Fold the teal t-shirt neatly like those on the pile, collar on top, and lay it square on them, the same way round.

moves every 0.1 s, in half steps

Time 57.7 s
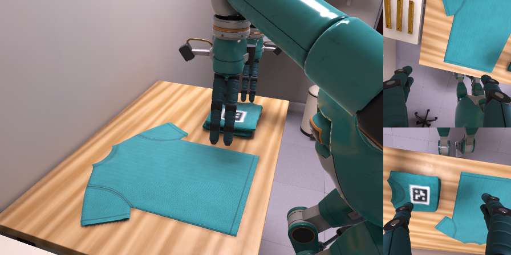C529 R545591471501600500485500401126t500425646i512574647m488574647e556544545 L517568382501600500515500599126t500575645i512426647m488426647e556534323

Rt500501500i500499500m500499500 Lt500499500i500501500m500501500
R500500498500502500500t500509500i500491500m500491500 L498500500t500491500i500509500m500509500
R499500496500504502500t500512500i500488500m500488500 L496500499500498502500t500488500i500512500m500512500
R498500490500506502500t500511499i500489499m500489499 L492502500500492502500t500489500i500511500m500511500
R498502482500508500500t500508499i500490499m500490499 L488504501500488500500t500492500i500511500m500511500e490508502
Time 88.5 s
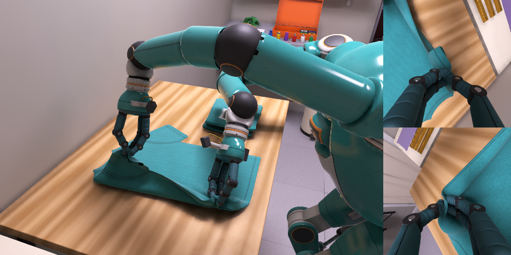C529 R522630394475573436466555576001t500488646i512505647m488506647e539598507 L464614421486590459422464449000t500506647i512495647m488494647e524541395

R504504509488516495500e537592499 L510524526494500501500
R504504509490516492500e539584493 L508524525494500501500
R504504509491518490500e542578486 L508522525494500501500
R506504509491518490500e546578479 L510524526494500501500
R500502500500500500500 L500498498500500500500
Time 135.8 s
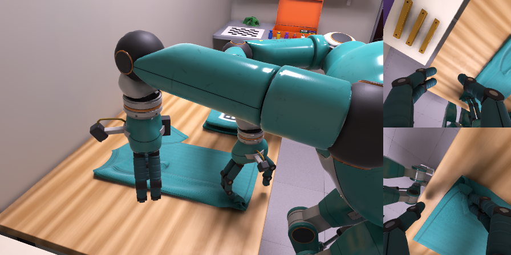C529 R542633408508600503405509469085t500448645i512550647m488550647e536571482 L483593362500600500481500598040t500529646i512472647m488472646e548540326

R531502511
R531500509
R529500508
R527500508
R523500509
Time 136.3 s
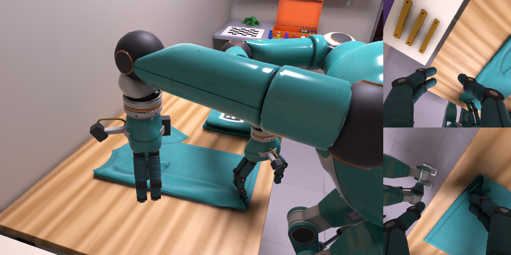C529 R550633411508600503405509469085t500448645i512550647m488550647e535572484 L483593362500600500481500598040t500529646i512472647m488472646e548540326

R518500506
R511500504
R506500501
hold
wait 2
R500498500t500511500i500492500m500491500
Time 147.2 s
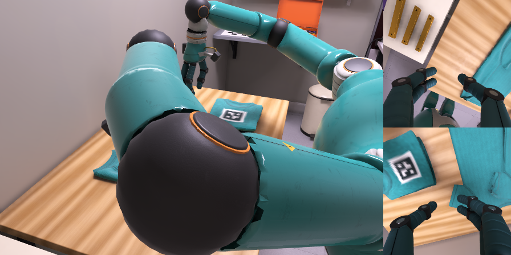C529 R504599484500600500444500417038t500472645i512527647m488527647e572561511 L487593367499600500489500599040t500529646i512472647m488472646e501533293

R481516505500484500500 L543508551500524500500
R481518505500482500500 L548508556500526500500e486482553
R479520505500484500500 L551510558500528498500e487480559
R479520505502484500500 L549512558500528498500
R478520503502482500500 L547512559502528500500
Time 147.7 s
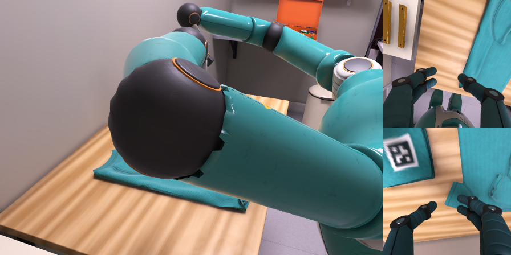C529 R499604485500600500458500409038t500472645i512527647m488527647e568564510 L500596382500600499514501599040t500529646i512472647m488472646e496528308

R480518503500484500500 L546512557502528500500
R482518504500486502500 L546514557500526500500
R482520504500486502500 L546514555500526500500e496492569
R482520504500486500500 L546516555500526500500e499492566
R484518504500486500500 L544516553502526500500e499498566
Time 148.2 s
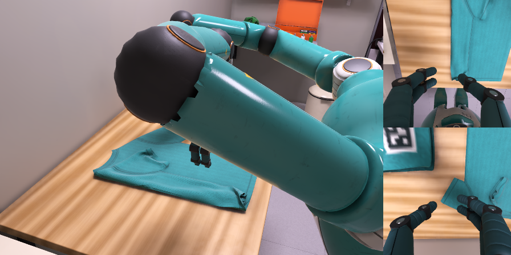C529 R494610486500600500471500404038t500472645i512527647m488527647e565566508 L513600398500600499538501592040t500529646i512472647m488472646e494527327

R486518503500486500500 L541516552502524500500e501502564
R488518503500488500500 L541516550500524500500e503504563
R488520503500490500500 L541518550500524500500e505506565
R488518503500490502500 L538518548500524500500e506506560
R490518502500490500500 L538520547500522500500
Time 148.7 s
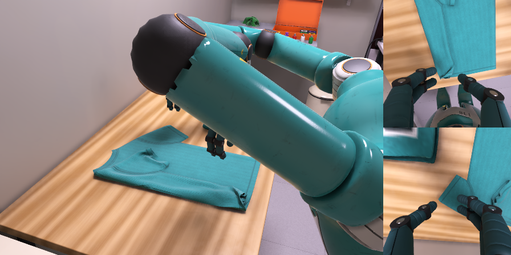C529 R490615487500600500482500402038t500472645i512527647m488527647e563569507 L524605412499600500559501581040t500529646i512472647m488472646e496528345

R492518502500492500500 L537522545502522500500
R490518502500492500500 L535524545502522500500
R490518502500492500500 L535524545500522500500
R492518502500490500500 L535526545500522500500
R492518502500490500500 L535528543502522500500
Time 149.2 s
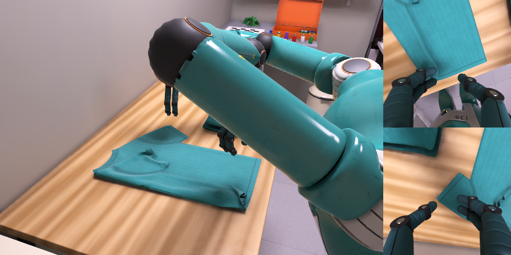C529 R488620487500600500491500400038t500472645i512527647m488527647e561571506 L534611424499600500574501567040t500529646i512472647m488472646e499532361

R492518502502492500500 L532530542502522500500e518518551
R492518502502494500500 L532530542500522500500e521520553
R494516501500494502500 L532532542500520500500e522522550
R494518501500494502500 L532534540500520500500
R496516501500494500500 L530532538500520500500
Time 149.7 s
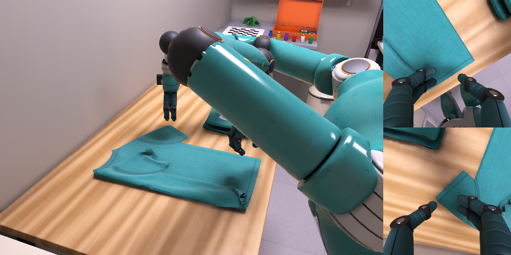C529 R486625488500600500497500400038t500472645i512527647m488527647e560573505 L542620435500600499586501551040t500529646i512472647m488472646e504539376

R496516501500494500500 L527532535502518500500
R496516501500496500500 L524532533502516500500
R498512500500496500500 L521528528500514500500
R498510500 L515522521500512500500
R500508500 L510516514502508500500
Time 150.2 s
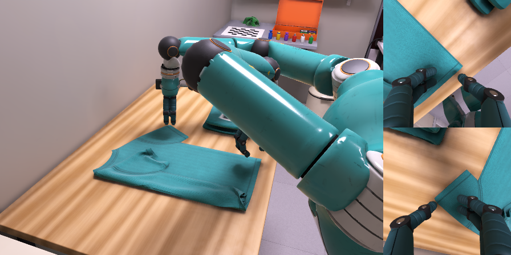C529 R485628488500600500501500400038t500472645i512527647m488527647e559575505 L549628444500600499593500538040t500529646i512472647m488472646e509546385

R500504500 L506510509502504500500
L503504505
hold
R500500500
hold
R500502500
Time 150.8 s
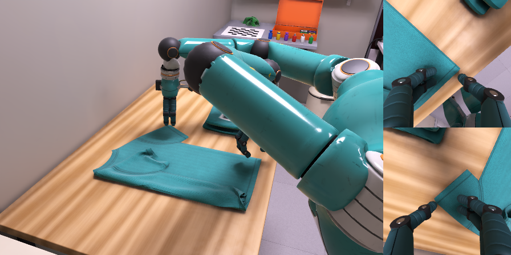C529 R485629488500600500501500400038t500472645i512527647m488527647e559575505 L550629445500600500593500536040t500529646i512472647m488472646e510547386

R500504498 L498504500
R498508499 L496510501
R495514497 L497516503
R495518497 L497518503
R497518497 L497516503
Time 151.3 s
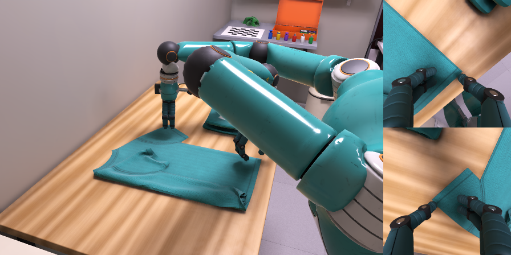C529 R485632487500600500501500400038t500472645i512527647m488527647e558577504 L549632445500600500593500536040t500529646i512472647m488472646e510549387

R498518499 L497516503
R500516498 L498516500
R500516500 L500514500
R500514500 L500512500
R500514500 L498512500
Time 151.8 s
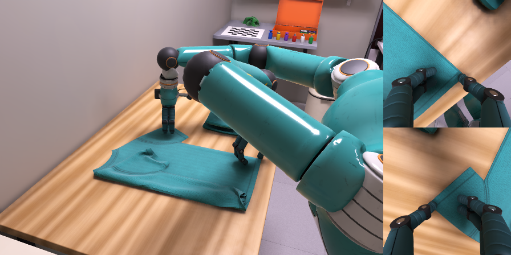C529 R484637487500600500501500400038t500472645i512527647m488527647e558579504 L548636446500600500593500536040t500529646i512472647m488472646e510551387

R500510500 L500510500
R500506500 L500506500
Lm500499501
hold
Lt500500499i500499500
hold
R500502500t500504500i500496500m500496500 Lt500495500i500504500m500503501
R500502498i500495500m500495500 L498504500m500505500
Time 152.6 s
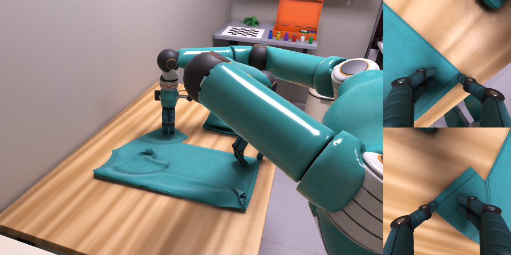C529 R484638487500600500501500400034t500474645i512525647m488525647e558580504 L548637446500600500593500536036t500527645i512474646m488474647e510552387

R499504496t500505500i500495500m500495500 L496504499i500505500
R499504496t500504500i500495500m500495500e500494500 L495506497t500495500i500505500m500505500
R501504496t500504500i500495500m500495500 L495504497t500495500i500505500m500505500
R501504496t500504500i500495500m500495500 L495504497t500495500i500504500
R501504494t500504500i500495500m500495500 L495504497t500495500i500504500m500504500
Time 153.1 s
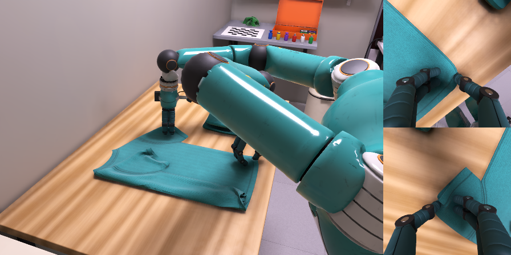C529 R484638485500600500501500400021t500480645i512518647m488518647e558579504 L547637445500600500593500536023t500520646i512480646m488480646e509552387

Rt500504500i500495500m500495500 L495504497t500495500i500504500m500504500
R499504496t500504500i500495500m500495500 L495504497t500495500i500504500m500504500
R499504494t500504500i500495500m500495500 L493504497t500495500i500504500m500504500
R501504494t500504500i500495500m500495500 L493504497t500495500i500504501m500504501
R501504496t500504500i500495500m500495500 L495504497t500495500i500504501m500504501
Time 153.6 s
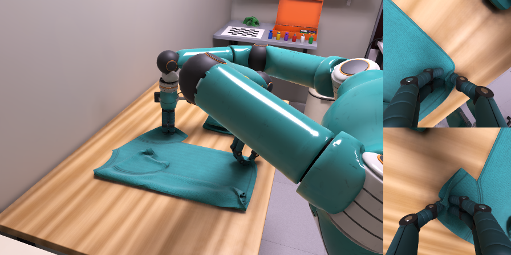C529 R484638484500600500501500400008t500486645i512511646m488511646e558579503 L545637445500600501593500536009t500513646i512486646m488486646e508552386

R501504496t500504500i500495500m500495500 L495504497t500495500i500504500m500504500
R501504494t500504500i500495500m500495500 L493504497t500495500i500505500m500505500
Rt500504500i500495500m500495500 L493504497t500495500i500505500m500505500
R500504498t500504500i500495500m500495500 Lt500495500i500505500m500504500
Rt500504500i500495500m500495500 Lt500495500i500505500m500504500
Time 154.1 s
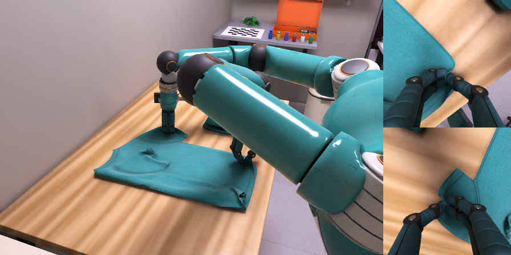C529 R484638482500600500501500400000t500490646i512505647m488505647e557579503 L544637444500600501593500536000t500507646i512492647m488492646e507552385

R500504500t500505500i500495500m500495500 Lt500494500i500505500m500505500
Rt500501499i500498499m500498499 Lt500499499i500506500
Rt500508497i500493497m500493497 Li500507499m500506499
Rt500514494i500489495m500489495 Lt500496498i500503499m500505499
Rt500518492i500486494m500486494 Lt500489496i500506497m500505497
Lt500483493i500510495m500509495
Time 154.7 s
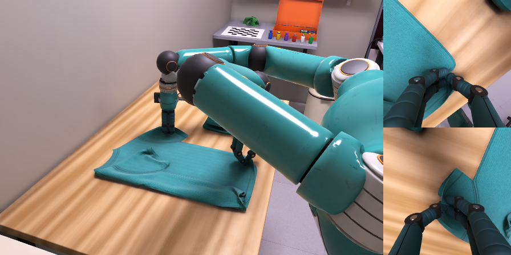C529 R484637482500600500501500400000t500491646i512504647m488503647e557579503 L544637444500600501593500536000t500507647i512494647m488494647e507551385

Lt500480490i500513493m500512493
Lm500513494
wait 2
R500500500
R500496498502500500500 L501502498500496500500
R499488496504500499500 L501498498502492500500
R496478493505500497500 L501496498503490497500
R495474489505500497500 L501492496505488497500
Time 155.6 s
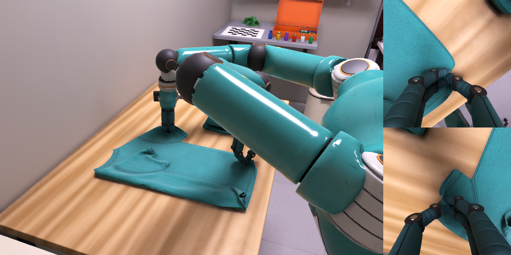C529 R484635482501600503501503400000t500491646i512504647m488503647e556578502 L544636444501600502591499540000t500506646i512494647m488494647e506551384

R495474489506500499500 L501490496505486497500e496486491
R495474487508500498500 L501490498507484496500
R494474485507500496500 L501492496507482496500
R494478483507500496500 L501494494505480497500
R493478481508500498500 L499494494505480497500
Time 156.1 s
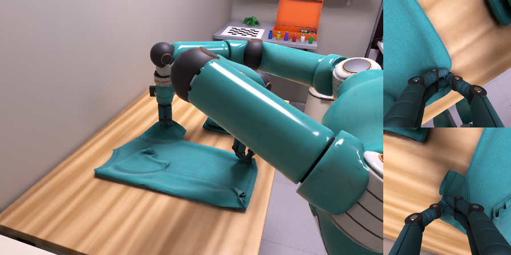C529 R483628478503599509502509400000t500491646i512503647m488503647e552574499 L544634443503600508584493554000t500505646i512494647m488494647e504548380

R494480483508500498500 L499494496505480497500
R494482483505500497500 L499494496505482495500
R494486485505500497500 L499496496505486495500
R495490489 L499498496503490497500
L500500498
